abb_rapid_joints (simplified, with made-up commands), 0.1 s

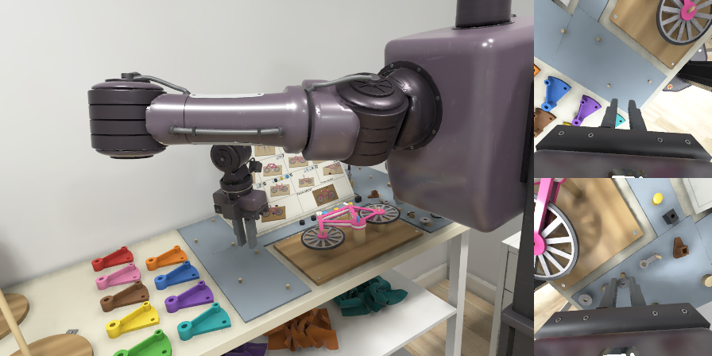R joints 99 50 -123 113 -64 -4 94, 409 -225 850, 0 0 -100, 84 -55 0, 20. L joints 113 65 -122 122 -76 3 82, 390 280 930, 0 0 -100, -89 -45 0, 19. Torso joints 737. Base. Camera -305 587 1376, 81 -44 -37, -52 -84 -13
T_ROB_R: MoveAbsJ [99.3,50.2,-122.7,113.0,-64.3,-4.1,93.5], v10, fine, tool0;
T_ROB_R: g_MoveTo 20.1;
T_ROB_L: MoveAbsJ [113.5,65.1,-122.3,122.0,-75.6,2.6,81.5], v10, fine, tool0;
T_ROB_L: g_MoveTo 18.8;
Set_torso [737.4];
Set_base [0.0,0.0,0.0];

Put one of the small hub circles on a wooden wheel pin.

T_ROB_R: MoveAbsJ [100.5,50.0,-121.5,114.4,-66.0,-3.2,95.1], v60, fine, tool0;
T_ROB_R: g_MoveTo 0.0;
T_ROB_L: MoveAbsJ [113.5,65.2,-122.3,122.1,-75.6,2.5,81.5], v10, fine, tool0;
